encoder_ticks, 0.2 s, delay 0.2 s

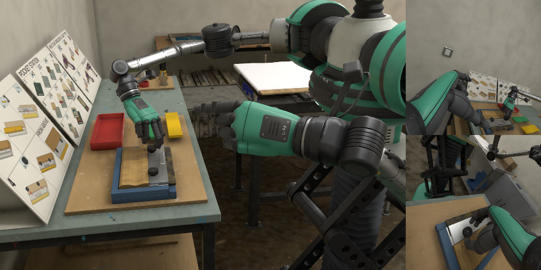R joints 86 40 -94 58 125 -90 -106, 516 -232 82, 0 -1 -100, -52 85 -1, 38, tips 15 21 124, 24 74 126, 6 73 125, -10 40 66, -22 39 60. L joints 2 32 29 125 98 -63 22, 426 237 319, 16 -93 -34, -93 -3 -38, 72, tips 15 12 123, 15 -105 124, 6 -44 75, -10 -40 66, -22 -39 59. Torso joints 323. Base. Camera 624 832 559, -22 -89 -40, -97 25 -1
3027,2501,982,2708,3472,1025,843,38,15,21,124,24,74,126,6,73,125,-10,40,66,-22,39,60,2075,2413,2377,3466,3161,1326,2294,72,15,12,123,15,-105,124,6,-44,75,-10,-40,66,-22,-39,59,323,0,0,2048

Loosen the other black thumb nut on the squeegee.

3070,2710,945,3055,3385,1425,1452,38,15,21,124,24,74,126,6,73,125,-10,41,66,-22,40,60,2076,2413,2377,3465,3161,1325,2294,72,15,12,123,15,-106,124,6,-44,74,-10,-40,66,-21,-39,59,323,0,0,2048
